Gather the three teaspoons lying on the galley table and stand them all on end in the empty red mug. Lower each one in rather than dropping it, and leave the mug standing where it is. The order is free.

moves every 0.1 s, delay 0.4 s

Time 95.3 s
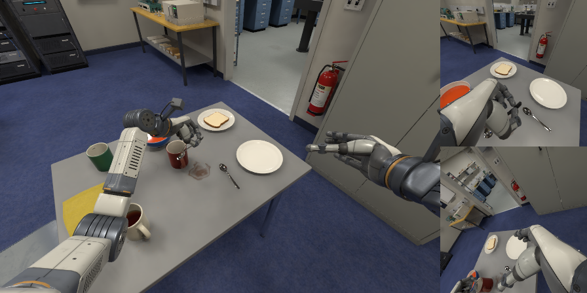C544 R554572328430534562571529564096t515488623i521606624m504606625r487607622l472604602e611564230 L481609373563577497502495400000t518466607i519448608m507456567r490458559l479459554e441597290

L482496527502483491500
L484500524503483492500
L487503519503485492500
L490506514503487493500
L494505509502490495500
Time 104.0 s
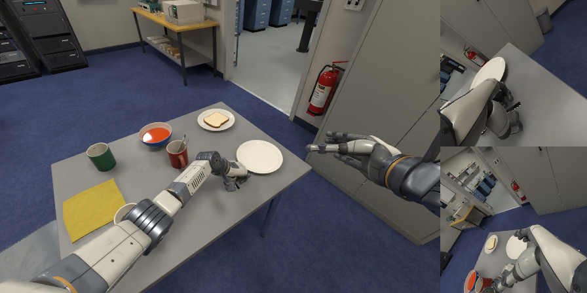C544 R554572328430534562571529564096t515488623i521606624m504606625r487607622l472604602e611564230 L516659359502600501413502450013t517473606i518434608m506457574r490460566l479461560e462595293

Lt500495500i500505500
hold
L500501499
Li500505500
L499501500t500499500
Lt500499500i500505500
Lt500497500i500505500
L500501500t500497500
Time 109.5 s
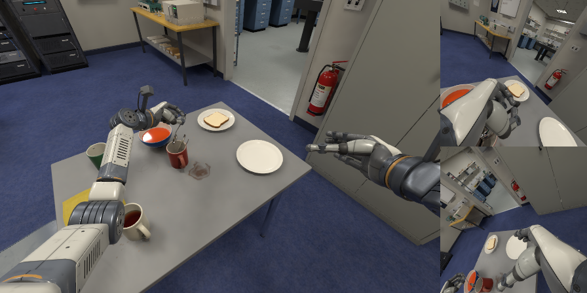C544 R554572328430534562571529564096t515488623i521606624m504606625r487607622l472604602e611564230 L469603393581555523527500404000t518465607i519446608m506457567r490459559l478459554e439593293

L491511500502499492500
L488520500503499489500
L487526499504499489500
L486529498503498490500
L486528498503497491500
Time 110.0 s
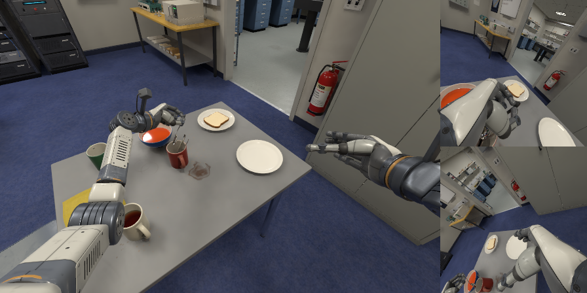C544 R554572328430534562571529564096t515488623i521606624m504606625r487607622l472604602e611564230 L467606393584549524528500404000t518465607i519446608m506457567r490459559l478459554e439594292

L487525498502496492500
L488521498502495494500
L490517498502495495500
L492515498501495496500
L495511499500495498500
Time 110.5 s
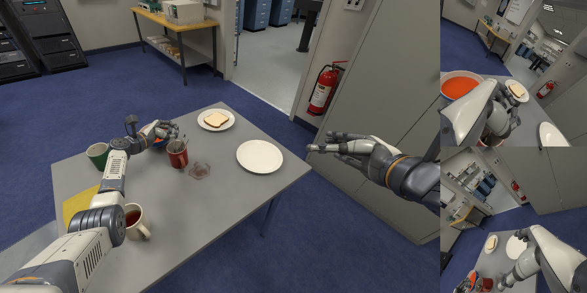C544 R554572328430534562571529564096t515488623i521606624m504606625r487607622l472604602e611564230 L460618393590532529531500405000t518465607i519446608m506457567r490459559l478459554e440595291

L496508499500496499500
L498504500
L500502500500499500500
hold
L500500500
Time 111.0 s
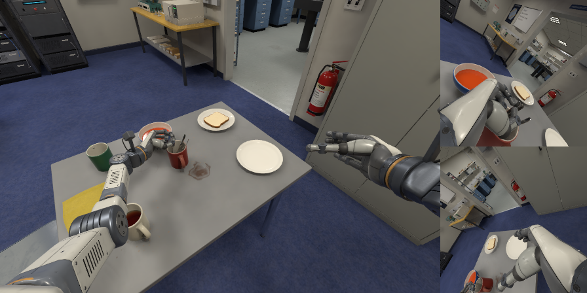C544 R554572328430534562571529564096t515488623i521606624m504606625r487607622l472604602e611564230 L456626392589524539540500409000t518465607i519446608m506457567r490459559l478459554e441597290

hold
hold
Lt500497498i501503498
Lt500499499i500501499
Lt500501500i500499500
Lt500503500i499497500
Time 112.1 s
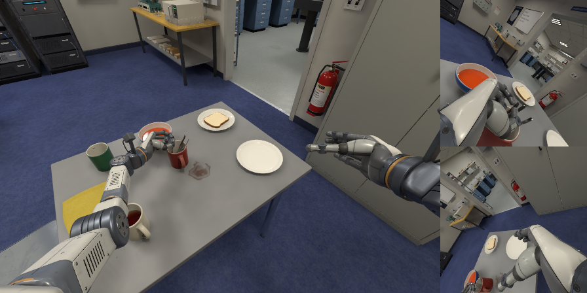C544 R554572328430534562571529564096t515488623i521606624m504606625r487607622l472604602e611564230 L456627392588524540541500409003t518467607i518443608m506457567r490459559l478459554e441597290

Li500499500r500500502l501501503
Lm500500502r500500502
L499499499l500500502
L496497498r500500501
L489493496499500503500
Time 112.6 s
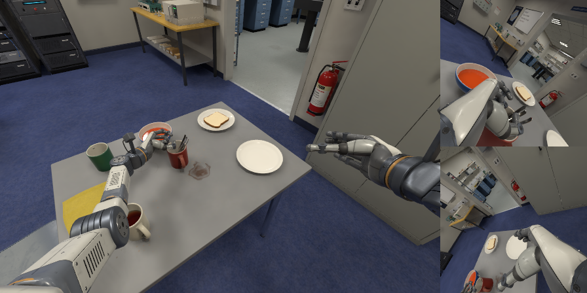C544 R554572328430534562571529564096t515488623i521606624m504606625r487607622l472604602e611564230 L456627392588524540541500409018t517477606i517430608m506457573r490460565l479461558e441597290

L482487493497500506500
L474480487496500508500
L467474483496500510500
L464473481496500510500
L464473481496500509500
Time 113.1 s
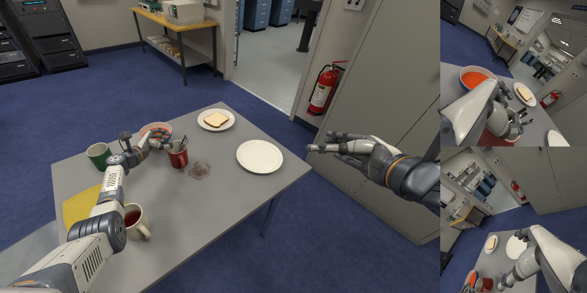C544 R554572328429534562571529564096t515488623i521606624m504606625r487607622l472604602e611564230 L452625391588527540541500409018t517477606i517430608m506457574r490460566l479461560e440598289

L467474482495501509500
L470477485496501509500
L477482489497500508500
L484487492497500507500
L492493495
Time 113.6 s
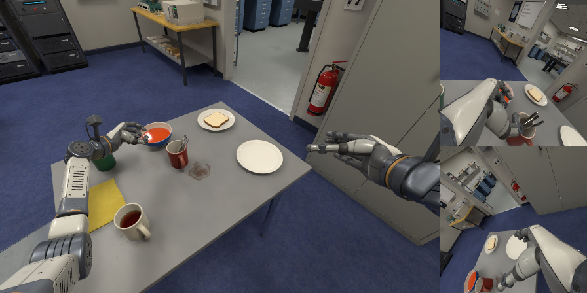C544 R554572328429534562571529564096t515488623i521606624m504606625r487607622l472604602e611564230 L434612382581546537542500409018t517477606i517430608m506457574r490460566l479461560e427601279

hold
hold
hold
hold
hold
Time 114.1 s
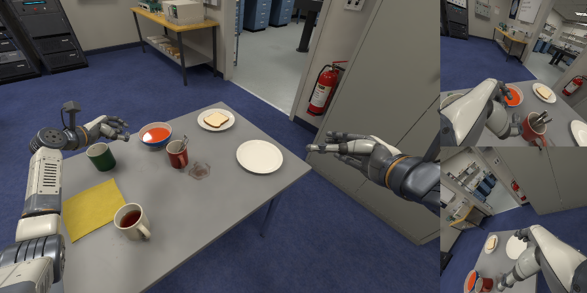C544 R554572328430534562571529564096t515488623i521606624m504606625r487607622l472604602e611564230 L424605377575557534541500409018t517477606i517430608m506457574r490460566l479461560e417597277

hold
hold
hold
hold
hold
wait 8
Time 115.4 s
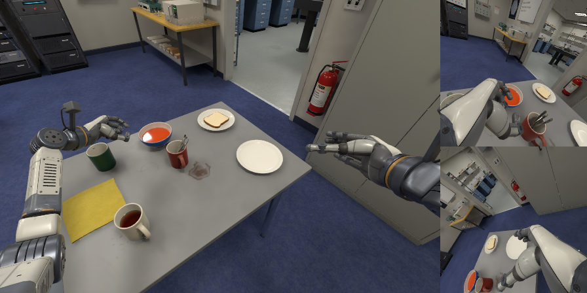C544 R554572328430534562571529564096t515488623i521606624m504606625r487607622l472604602e611564230 L424605377575557534541500409018t517477606i517430608m506457574r490460566l479461560e417597277

done
